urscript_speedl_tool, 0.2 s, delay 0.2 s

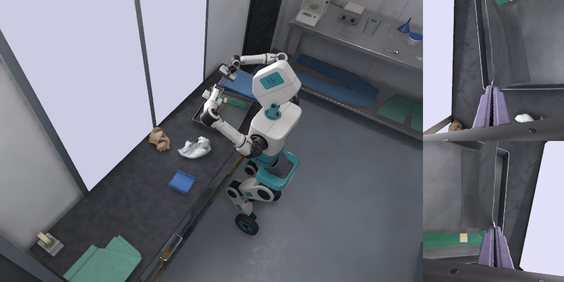R 137 1459 1679, -38 93 -2, -84 -33 43, 2. L 43 1459 1455, -24 93 29, 88 34 -33, 3. Base. Camera 1639, 4 78 62, 100 -6 0

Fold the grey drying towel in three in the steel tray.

speedl(in_tool([-0.013, 0.032, 0.082, 0.01, -0.04, -0.01]), a=5) # right
rq_move(253) # right
speedl(in_tool([-0.014, -0.033, 0.080, -0.01, -0.03, 0.01]), a=5) # left
rq_move(244) # left
set_base([0.000, 0.000, 0.00])
